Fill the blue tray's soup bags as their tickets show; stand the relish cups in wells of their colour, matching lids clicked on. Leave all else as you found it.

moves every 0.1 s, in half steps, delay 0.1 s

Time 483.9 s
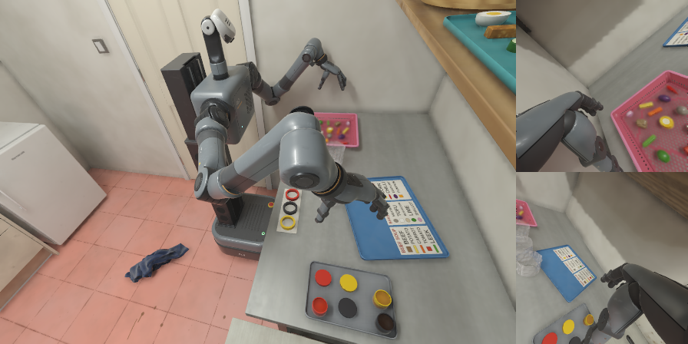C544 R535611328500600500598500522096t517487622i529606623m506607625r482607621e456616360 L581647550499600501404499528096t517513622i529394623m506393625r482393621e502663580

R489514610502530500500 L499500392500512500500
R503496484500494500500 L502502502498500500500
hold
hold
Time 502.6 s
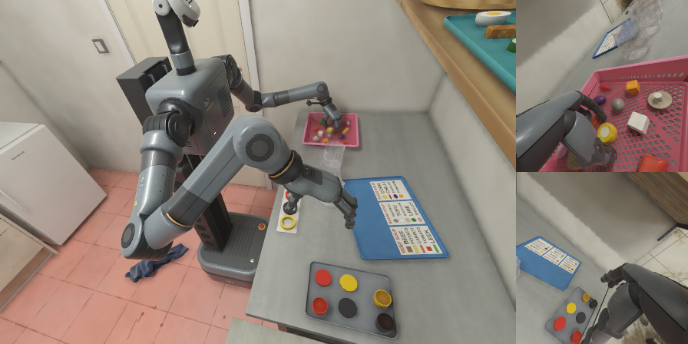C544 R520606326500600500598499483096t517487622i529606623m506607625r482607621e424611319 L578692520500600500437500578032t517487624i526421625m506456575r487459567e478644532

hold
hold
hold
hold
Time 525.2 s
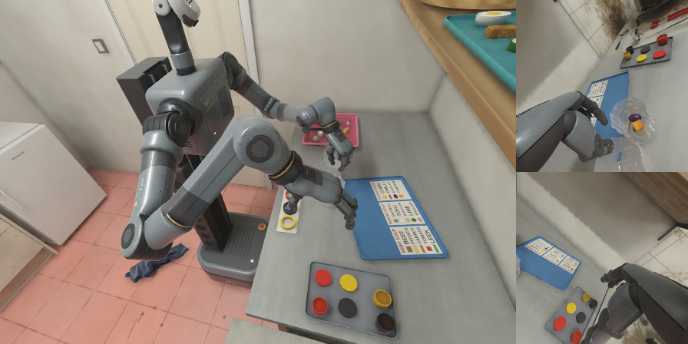C544 R520606326500600500598500483096t517487622i529606623m506607625r482607621e424611319 L559661419500600500443500582011t517473623i525434624m506456573r487460565e500642508

L552502611500534500500t500502500i500498500m500500502r500500502
L550502610502534500500
L552502611502534500500i500498501
L552502609500534502500
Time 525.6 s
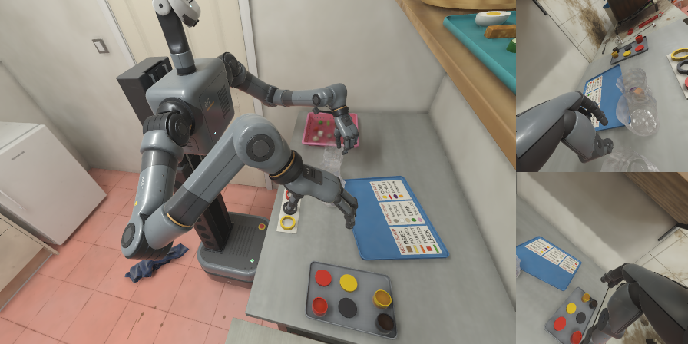C544 R520606326500600500598500483096t517487622i529606623m506607625r482607621e424611319 L570662443500600500465500594013t517474623i525433624m506456575r487460567e501636523

L552502609500534502500
L550504608500536500500
L550514606500536500500
L547528604500536500500
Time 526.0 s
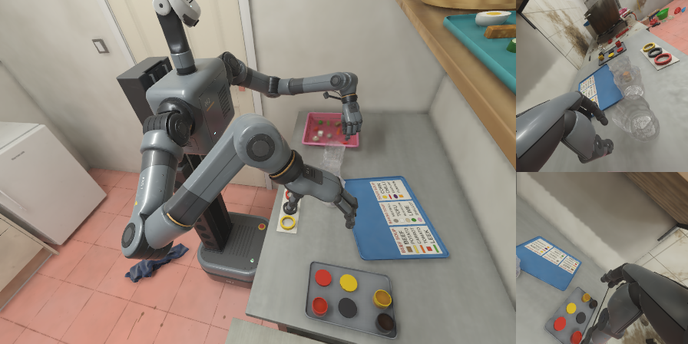C544 R520606326500600500598500483096t517487622i529606623m506607625r482607621e424611319 L581663467500600500491500600014t517474623i525433625m506456575r487460567e504627530

L543546593502534500500
L539554580502530500500
L528546558502522498500
L517532540502514498500
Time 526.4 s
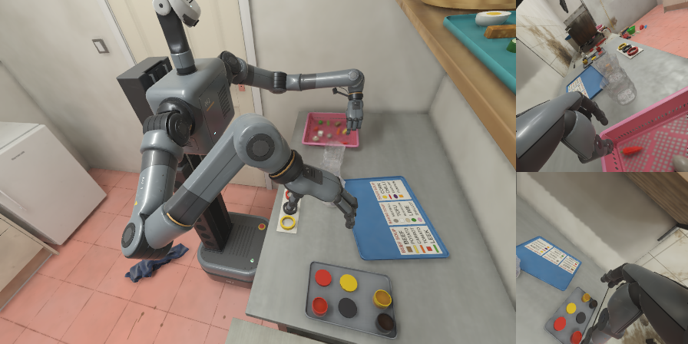C544 R520606326500600500598500483096t517487622i529606623m506607625r482607621e424611319 L590673486499600499514501599014t517475623i525433625m506456575r487460567e511621527

L507516519
L501504504500502500500
L498500500
hold
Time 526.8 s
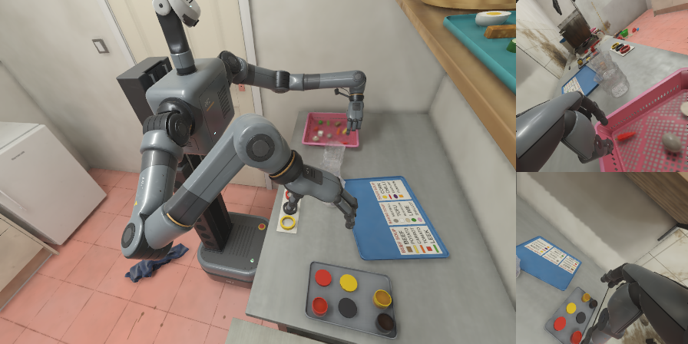C544 R520606326500600500598500483096t517487622i529606623m506607625r482607621e424611319 L592676489500600499519501598014t517475623i525433625m506456575r487460567e514620524

hold
L500504500502502500500
L494522499502506498500
L488542498500510498500
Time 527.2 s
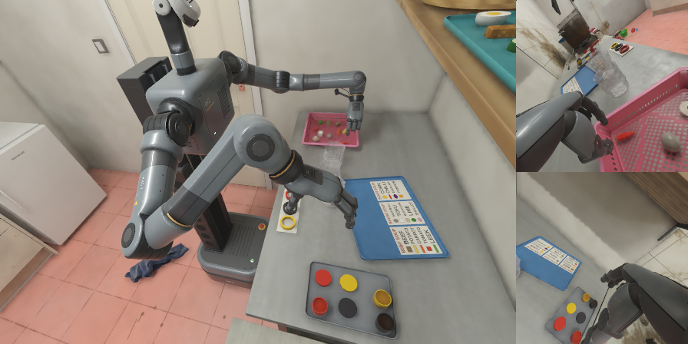C544 R520606326500600500598500483096t517487622i529606623m506607625r482607621e424611319 L591677489500600500520500598014t517475623i525433625m506456575r487460567e514620524

L488554500500510500500
L492556501500506500500
L496550499
L498540500
